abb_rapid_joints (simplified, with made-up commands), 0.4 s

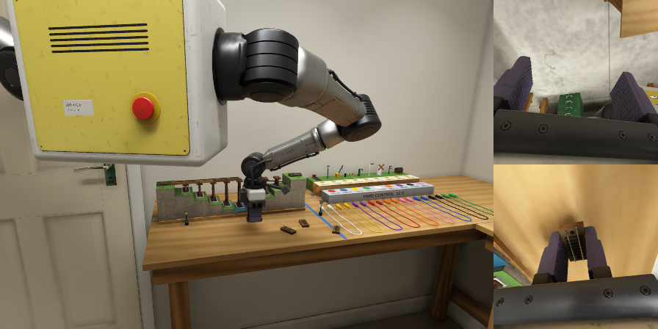R joints 71 39 -114 113 -120 65 -24, 385 -164 53, 0 0 -100, -95 -32 0, 23. L joints 16 125 11 116 133 -98 28, 302 410 602, 0 0 -100, 0 -100 0, 94. Torso joints 652. Base. Camera -502 -285 444, 96 16 -24, 16 -99 0
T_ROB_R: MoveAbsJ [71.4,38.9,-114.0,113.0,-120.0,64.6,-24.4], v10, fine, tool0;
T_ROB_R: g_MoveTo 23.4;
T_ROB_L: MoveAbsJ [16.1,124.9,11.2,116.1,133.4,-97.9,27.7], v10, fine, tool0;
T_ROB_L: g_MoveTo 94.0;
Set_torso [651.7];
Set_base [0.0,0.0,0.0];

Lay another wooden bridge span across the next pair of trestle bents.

T_ROB_R: MoveAbsJ [80.3,35.2,-108.3,106.3,-105.2,69.6,-35.7], v300, fine, tool0;
T_ROB_R: g_MoveTo 0.4;
Set_base [0.0,0.1,0.0];
